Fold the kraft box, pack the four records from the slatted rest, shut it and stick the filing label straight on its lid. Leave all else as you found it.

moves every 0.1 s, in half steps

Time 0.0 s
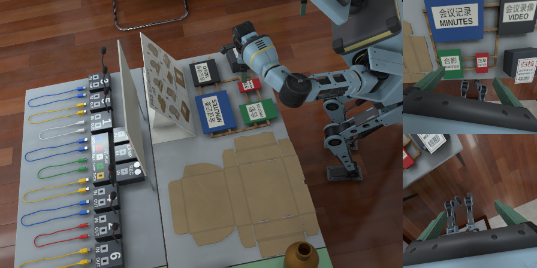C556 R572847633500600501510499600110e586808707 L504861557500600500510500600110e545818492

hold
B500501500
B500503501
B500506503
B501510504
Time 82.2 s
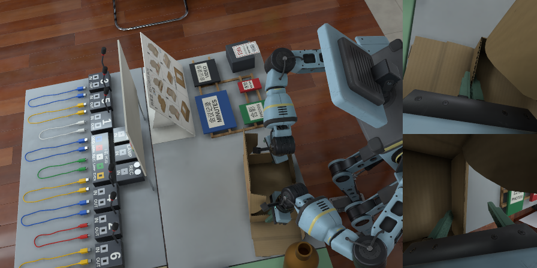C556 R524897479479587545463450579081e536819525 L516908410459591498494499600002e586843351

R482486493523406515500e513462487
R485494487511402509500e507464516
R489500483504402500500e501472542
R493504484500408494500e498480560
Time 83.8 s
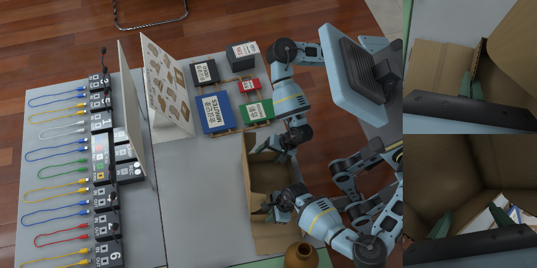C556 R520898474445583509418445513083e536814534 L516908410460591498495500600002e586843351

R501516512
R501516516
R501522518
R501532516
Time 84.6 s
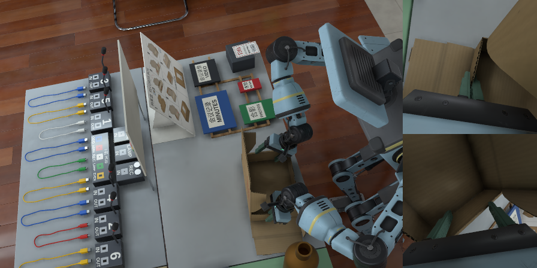C556 R520898474445583508418445513083e537813534 L516908410460592499495499600002e586843352

R502550506501502482507
hold
hold
hold
hold
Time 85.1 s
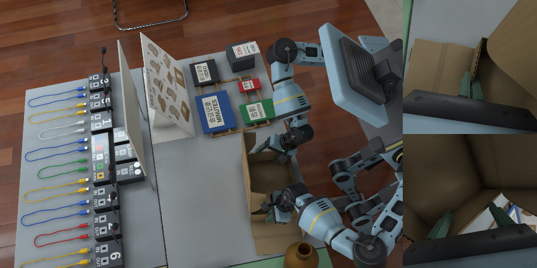C556 R520898474444582509419443513083e536813533 L516908410460592499495499600002e586843351

R502536506 L500526494
R502526506499498478500 L500528494
R502524508499492480500 L500530494
R501524510501484484500
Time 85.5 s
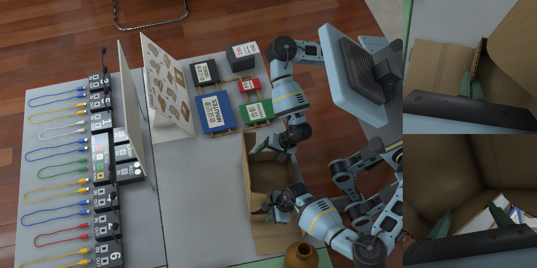C556 R520898474447585506416447512082e536813535 L516908410460592499495499600002e586843351

R501526512503482486500
R501526514507480486500
hold
R505528514
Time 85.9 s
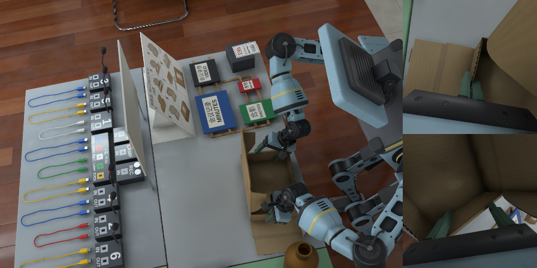C556 R520898474447585500415447508083e536813540 L516908410460591499495499600002e586843351

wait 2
R505534516
R505540516
R505548516
R505552516 L500530494
hold
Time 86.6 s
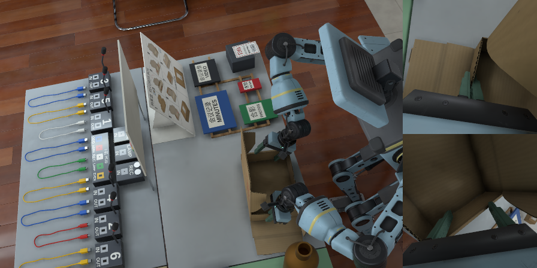C556 R520898474447585500416447508083e536814540 L516908410460591499495499600002e586843352

R505552516511492487500
hold
hold
R505546514511496485500
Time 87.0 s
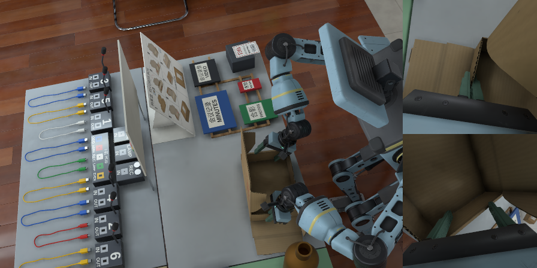C556 R520898474446584501416446508083e536814539 L516908410460591499495499600002e586844352

R505540512509498485500
R505538510509502485500
R505538510507504484500
R506538508505506484500
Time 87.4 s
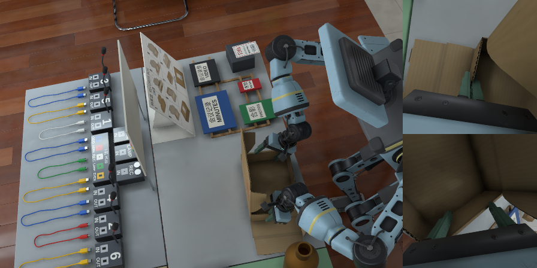C556 R520898474446584505416446508083e536814537 L516908410460591499495499600002e586844352

R506538506503510484500
R506538504501512484500
R506538504499510484500
hold
